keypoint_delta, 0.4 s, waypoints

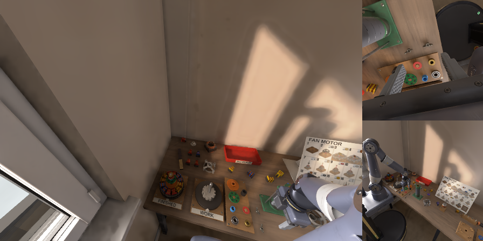R 399 599 174, 1 100 1, -23 1 -97, 70. Base. Camera 764, 0 59 81, 100 0 0

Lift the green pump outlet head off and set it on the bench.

R566444553500500499500499499 B500500500
